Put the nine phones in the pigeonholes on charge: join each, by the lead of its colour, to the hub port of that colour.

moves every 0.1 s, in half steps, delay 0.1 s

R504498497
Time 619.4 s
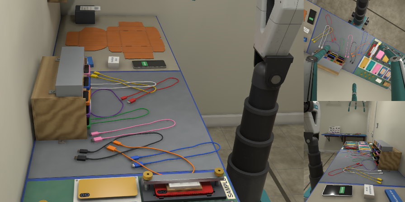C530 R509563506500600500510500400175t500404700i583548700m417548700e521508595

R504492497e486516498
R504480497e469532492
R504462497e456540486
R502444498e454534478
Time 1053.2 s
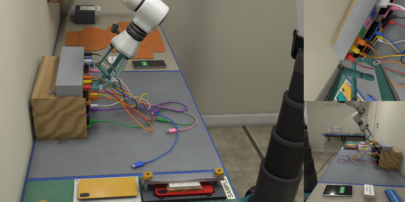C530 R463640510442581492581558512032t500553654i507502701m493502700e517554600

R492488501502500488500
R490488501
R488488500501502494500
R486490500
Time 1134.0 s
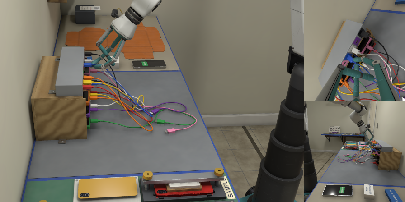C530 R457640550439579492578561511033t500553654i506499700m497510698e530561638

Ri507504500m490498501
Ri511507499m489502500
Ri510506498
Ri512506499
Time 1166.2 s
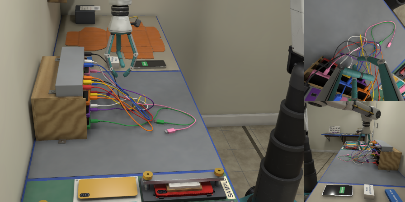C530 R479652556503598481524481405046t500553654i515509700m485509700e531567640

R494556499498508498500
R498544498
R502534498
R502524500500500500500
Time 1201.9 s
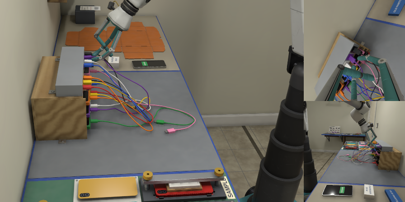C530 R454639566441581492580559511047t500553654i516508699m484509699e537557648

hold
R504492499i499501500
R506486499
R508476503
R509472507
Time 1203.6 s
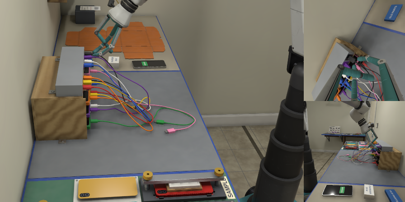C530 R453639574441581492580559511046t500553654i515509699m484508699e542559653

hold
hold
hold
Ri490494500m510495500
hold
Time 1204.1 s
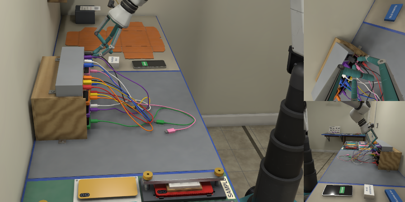C530 R453640574441581492580559511046t500553654i515509699m484508699e542559653

hold
Ri497498500m505496500
Ri495497499m507495499
Ri493496499m510493498
R500498500500500500500i491496498m512492497
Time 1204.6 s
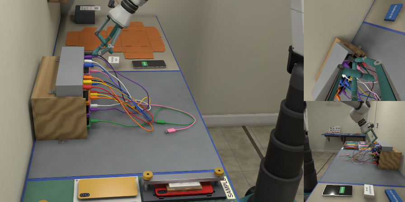C530 R454640574442581492580559511033t500553654i508503701m493504701e542559653

Ri489496497m513492495
Ri487496495m514492493
Ri485497494m513493493
hold
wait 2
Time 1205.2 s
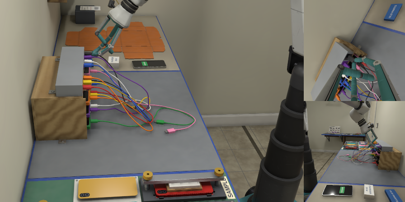C530 R454640574442581492580559511033t500553654i507503700m491503701e542559653

R499494496
R499492494
R497490494
R493490495
R489492496i499500499m505500498
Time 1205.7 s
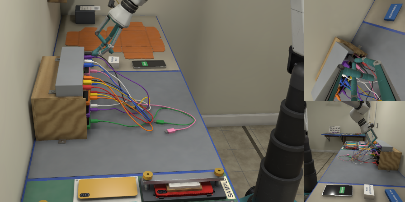C530 R453639574442581492580559511033t500553654i506504700m491504701e541559653

R485492496i498499498m508499497
R485492496i497496497m511496495
R486492498i493493496m512492495
R488492498i489488495m512486494
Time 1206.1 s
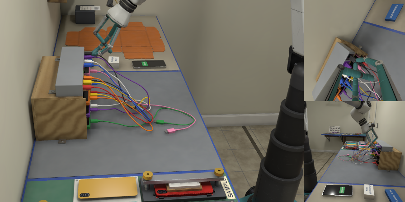C530 R452639573442581492581558511038t500553654i510508700m494509700e541559652

Ri485484494m512481493
hold
hold
Ri495495499m504495499
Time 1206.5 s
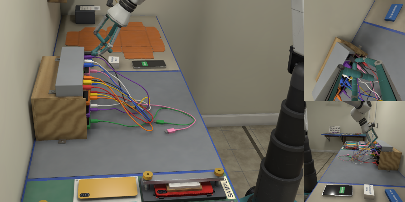C530 R453639574443582492581558511035t500553654i508506700m492506700e541559652

Ri493493498m507493498
Ri491491497m509490497
R496500499i488486495m512484495
R502502500i486482493m514481493
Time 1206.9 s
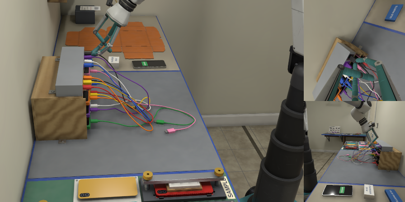C530 R452638574443581492581558511037t500553654i508508701m492508701e541559652

R506504501i485479492m514478492
R506504501
hold
hold
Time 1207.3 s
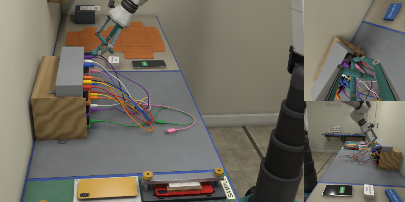C530 R454640574443581492581558511033t500553654i508498700m491498700e541559653

hold
hold
Ri512507499m487507500
Ri509506498m489507499
Ri510505498m489506499
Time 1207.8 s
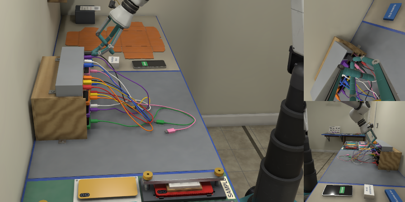C530 R454640574442581492580558511034t500553654i508498699m491498700e542559653

Ri508506500m495505500
Ri502505502m501504501
Ri498504502m503504501
Ri496502501m504502500
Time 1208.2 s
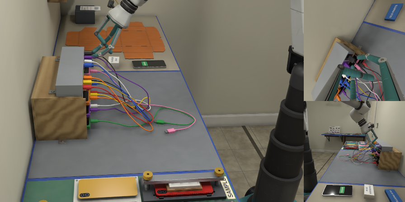C530 R453640574442581492580559511050t500553654i520506698m480506699e541559653

Ri497501500m503501500
hold
Rm501501500
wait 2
R506490499
R508484499
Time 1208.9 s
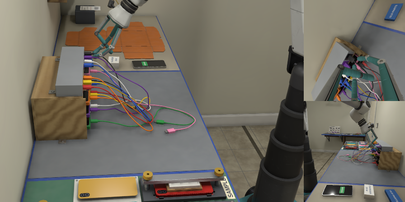C530 R453640574442581492580559511046t500553654i516508699m485509700e542559653

R509474495
R512470488
R512474470
R513482454e480486475
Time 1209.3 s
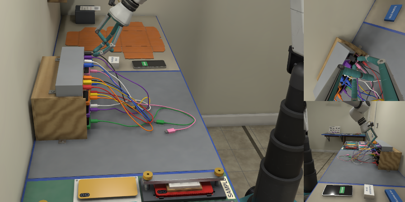C530 R454637573442581492580559511046t500553654i516508699m485509700e542559653

R513488439
R512492432
R512498433
R511504440
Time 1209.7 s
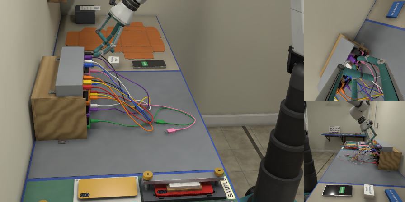C530 R455635566442581492580559511046t500553654i516508699m485509700e538557649

R507512454
R502516471
R500518486
R499516494
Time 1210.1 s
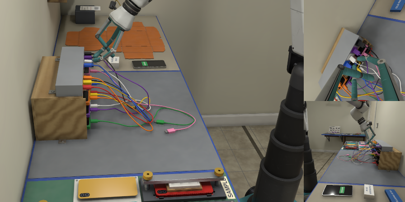C530 R456637558442581492580559511046t500553654i516508699m485509700e533556643

R500512498
R502508500
R502504500
hold
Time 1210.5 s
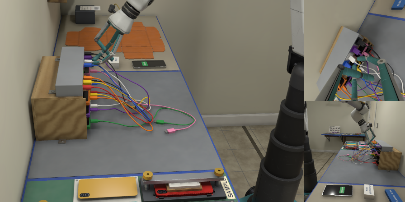C530 R455639558442581492580559511046t500553654i516508699m485509700e533557642

hold
hold
hold
Ri490495500m509494500
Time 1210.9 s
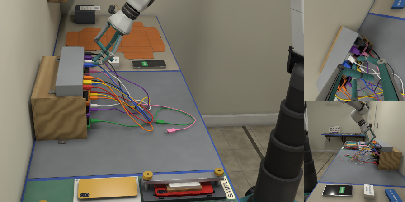C530 R455640558442581492580559511046t500553654i516508699m485509700e533557642

hold
hold
Ri494497499m506497499
Ri493495499m509496498
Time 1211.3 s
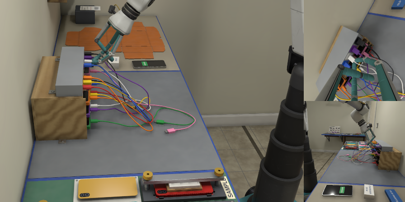C530 R456640558442581492580559511035t500553654i508505700m491505700e533557642

Ri491494498m511494497
Ri489493497m513493496
Ri487493495m514493494
Ri486493493m515493492
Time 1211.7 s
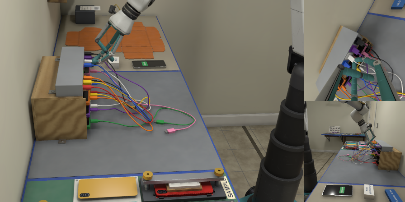C530 R456640558442581492580559511033t500553654i508503701m493503701e533557642

hold
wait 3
R500494498
R498492500
R496490499
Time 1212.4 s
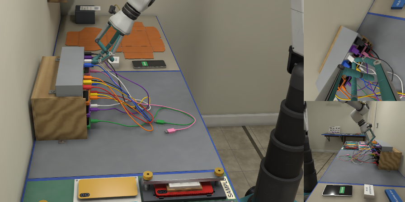C530 R456640558442581492580559511032t500553654i508502700m493502699e533557642

R492490499
R488490498
R485490496
R483490494i497500499m503499500
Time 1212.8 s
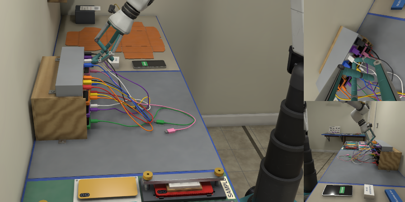C530 R456639558442581492580558511033t500553654i507503700m493504699e533557642

R481490495i495499499m503497500
Ri493496498m504494499
Ri491490497m506488498
R490494497i490483495m508482495
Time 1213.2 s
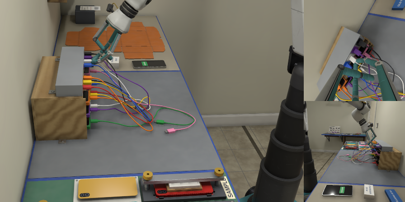C530 R454639558442581492581558511038t500553654i508509701m493509701e532557641

Ri488478493m509476493
hold
hold
R491494495i498496498m504496498
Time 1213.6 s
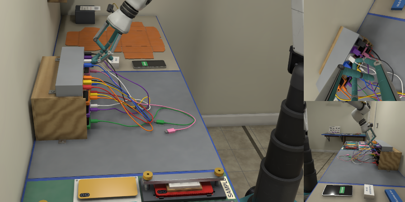C530 R455639558443582492581558511034t500553654i507505701m492505701e532557641

R497496496i497495497m507495496
R506500499i496493496m509493495
R512504500i493488495m510488494
Ri490487495m511486494
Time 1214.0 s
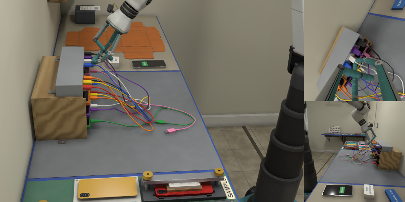C530 R455640558442581492580558511034t500553654i508505699m493505699e533557642

R508498501i488488496m512487495
hold
hold
hold
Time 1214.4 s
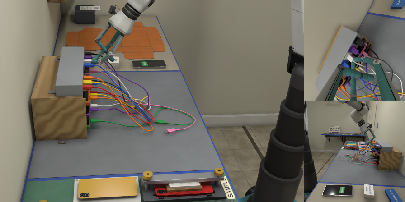C530 R456640558442581492580559511032t500553654i507498699m493499699e533557642

hold
Ri512507499m488507499
Ri509506498m491506498
Ri509505497m491505497
Ri506505500m494505500
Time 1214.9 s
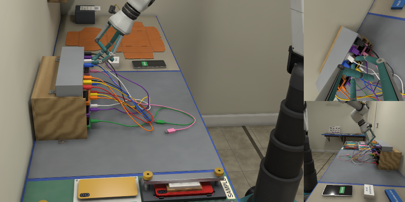C530 R456640558442581492580559511043t500553654i515503698m485504698e533557642

Ri501504502m499504502
Ri499503503m501503503
Ri497502502m503501502
hold
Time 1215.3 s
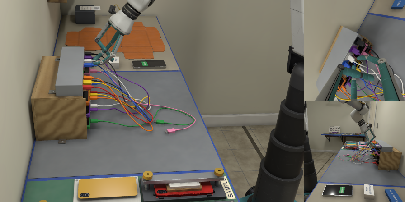C530 R456640558442581492580559511047t500553654i517507699m483508699e533557642

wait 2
R504492499m501501500
R506484499
R510474501
R518464499i500501500
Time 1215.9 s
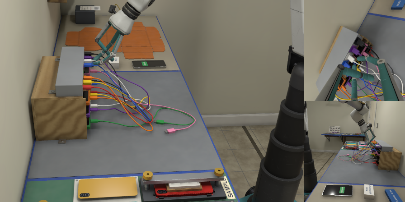C530 R456639558442581492580559511046t500553654i516508700m485509700e533557643

R536456501
R561452499
R586458495500498500500e522486527
R605466487e517490522
